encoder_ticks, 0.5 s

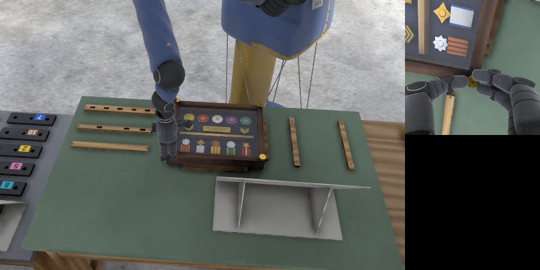R joints 53 132 -81 110 -63 15 117, 131 -895 65, 0 0 -100, 74 -67 0, 9, tips 0 -19 158, 15 8 157, -15 18 162. Torso joints 632. Base. Camera 735 -1365 1094, -43 46 -78, 72 69 1
2654,3546,1128,3303,1329,2218,3375,9,0,-19,158,15,8,157,-15,18,162,632,0,0,2048

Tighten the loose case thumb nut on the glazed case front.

2652,3547,1130,3301,1327,2221,3374,23,0,-25,158,15,18,158,-15,25,161,632,0,0,2048
